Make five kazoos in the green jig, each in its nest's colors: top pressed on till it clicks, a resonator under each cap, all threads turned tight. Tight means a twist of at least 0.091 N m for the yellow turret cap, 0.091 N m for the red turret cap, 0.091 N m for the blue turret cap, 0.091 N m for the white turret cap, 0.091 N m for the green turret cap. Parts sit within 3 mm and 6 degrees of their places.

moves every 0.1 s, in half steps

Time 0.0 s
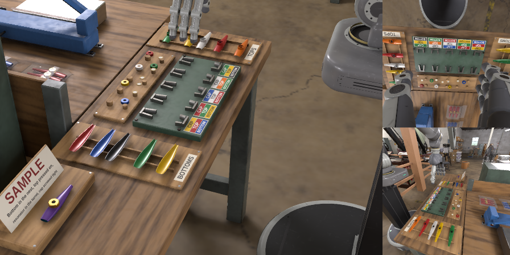C537 R507686623500600500466500406152t500408676i530590678m500590678r470590678e591567607

hold
B501500504
B502500514
B505500528
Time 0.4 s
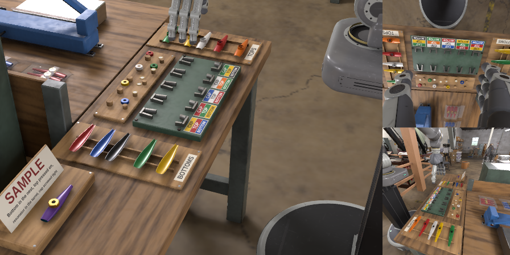C537 R506686621500600500467500405152t500408676i530590678m500590678r470590678e590567606

B507500541
R498500496 B509500552
B510501561
B512501568
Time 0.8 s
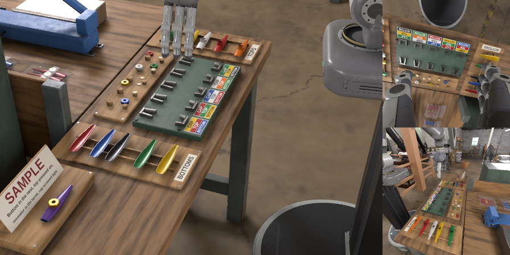C537 R498686597500600500485500401152t500408676i530590678m500590678r470590678e585567599

R499500498 B512501571
B513501572
B512501571
B512501568
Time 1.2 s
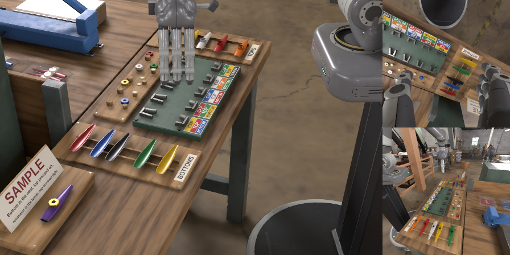C537 R495686566500600500507500400152t500408676i530590678m500590678r470590678e579567588

B510501561
B509501551
B507500540
R500500502 B505500528
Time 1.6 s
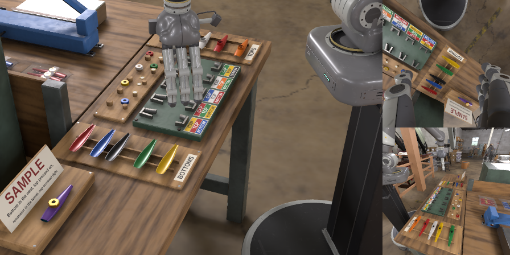C537 R497686546500600500522500402152t500408676i530590678m500590678r470590678e576567579

R500500504 B503500515
hold
hold
R500500502
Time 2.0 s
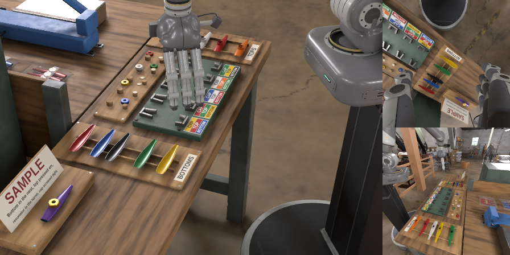C537 R497686545500600500523500403152t500408676i530590678m500590678r470590678e576567578

hold
hold
hold
R500510500e500510500
R500526500e500528500
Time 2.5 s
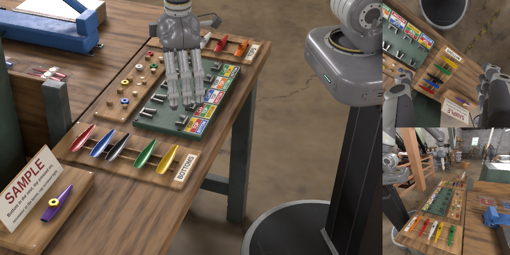C537 R497687545500600500523500403152t500408676i530590678m500590678r470590678e576568578

R500540500e500540500
R500544500e500542500
R500542500e500540500
R500530500e502534500
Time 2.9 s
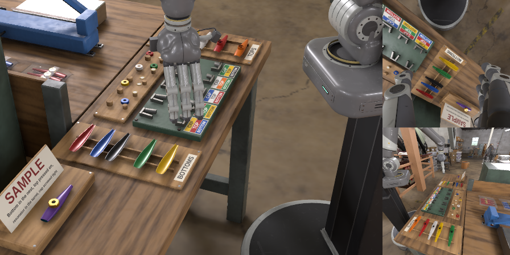C537 R497696545500600500523500403152t500408676i530590678m500590678r470590678e575577578

R500512500
hold
hold
hold
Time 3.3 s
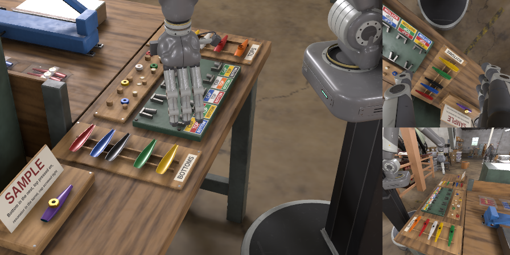C537 R497698545500600500523500403152t500408676i530590678m500590678r470590678e576579578

hold
hold
Ri500506497r500506497
Ri500517492r500517492
Ri500522488r500522488
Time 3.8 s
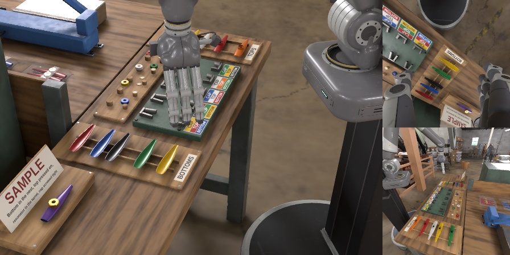C537 R497698545500600500523500403152t500408676i530597675m500590678r470597675e576579578

Ri500522487r500522487
Ri500517488r500517488
Ri500513490r500513490
hold
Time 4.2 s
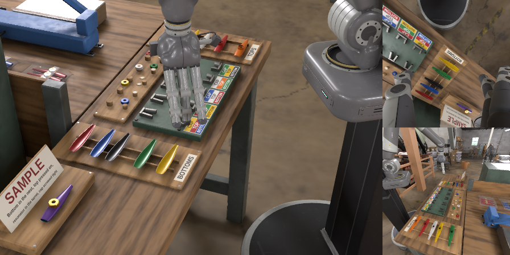C537 R497698545500600500523500403152t500407676i530620661m500590678r470620661e576579578

hold
R500500500500508500500t500504500m500496500
R498502498500522500500t500512500m500488500
R495512493498550500500
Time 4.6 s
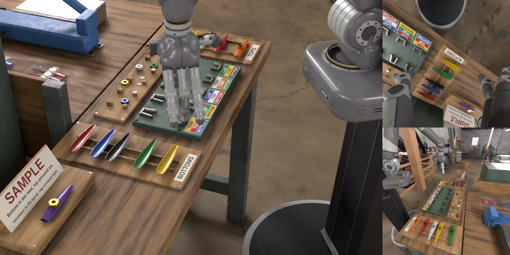C537 R497698545500600500515500401149t500412677i530624658m500584679r470624658e575579578

R491522489496578500500t500510499m500490499
R489536487496590502500t500508499m500490499
R489546487498592502500t500507500m500489500
R491552487498592502500t500507500m500488500
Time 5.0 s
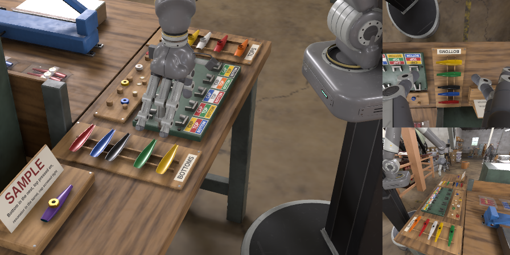C537 R494705542499600498452498412123t500424676i530624658m500570678r470624658e571581574

R491554487498592504500t500507500m500487500
R491554487498590504500t500507500m500488500
R491554487498590504500t500508500m500488500
R489554487498592504500t500508500m500488500
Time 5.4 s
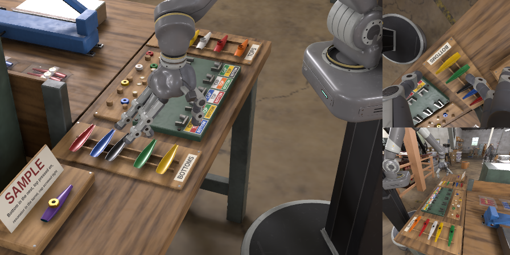C537 R492718539496600499406496465101t500432676i530624658m500555678r470624658e566585566

R489552487499592506500t500509499m500488495
R489552487499588506500t500509500m500488490
R493538489500564504500t500510500m500486483
R496520496500536502500t500510500m500490487
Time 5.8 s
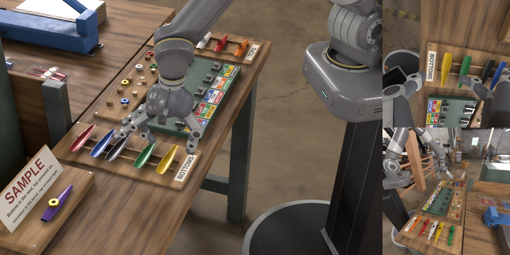C537 R490728537493600502403493523077t500440676i530624658m500540671r470624658e563591556

R500508500500516502500t500510500m500497493
Rt500511493m500499498
Rt500512488
Rt500512485
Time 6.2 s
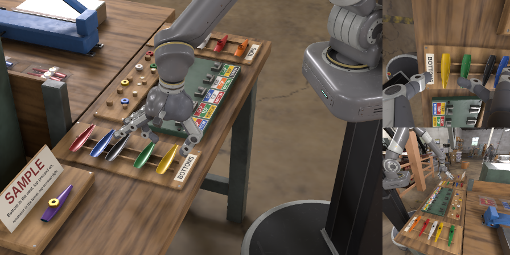C537 R490730536493600503406492534055t500456671i530624658m500533660r470624658e563591555

Rt500511490i500501499m500497499r500501499
Rt500512498i500499501m500484494r500499501
Rt500497503i500501499m500499500r500501499
Rt500498497m500504501
